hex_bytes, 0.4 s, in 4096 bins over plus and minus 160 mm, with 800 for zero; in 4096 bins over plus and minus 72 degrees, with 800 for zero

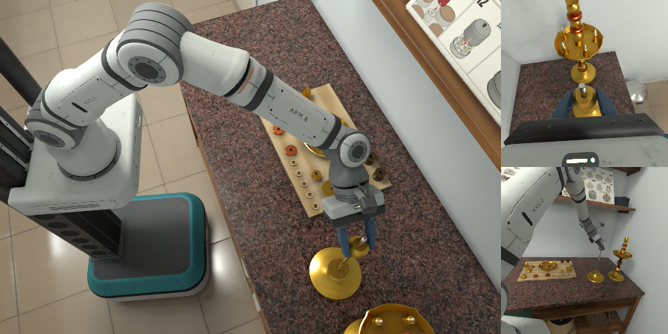R 207 788 211, 19 74 -64, -96 0 -29, 45. Base. Camera 1060, -2 89 45, 100 2 0

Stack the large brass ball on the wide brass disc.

53F811B10800800800B16800800800
